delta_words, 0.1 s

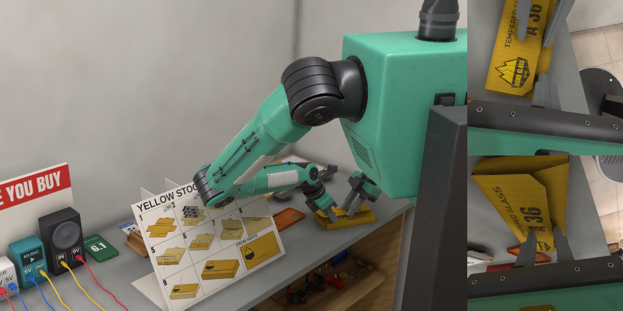R 370 878 1573, -51 86 -6, 33 13 -94, 27. L 315 884 1526, 52 84 16, 35 -4 -94, 0. Base. Camera 926, 0 40 92, 100 1 0

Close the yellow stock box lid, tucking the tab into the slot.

R left 1 down 2 away 2 tipnear 4 tipright 1 L left 1 down 4 near 1 tipaway 0 B500500500
